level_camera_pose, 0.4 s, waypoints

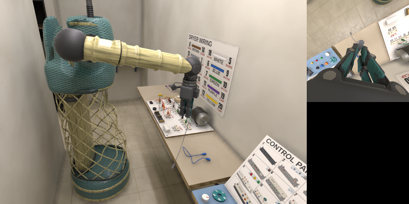R 174 461 823, 0 100 1, 49 -1 87, 11. Base. Camera 1589, 2 45 90, 100 -3 0
R544615456500600501549499587011 B500500500

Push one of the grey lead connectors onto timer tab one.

R554600458500600500598500520009
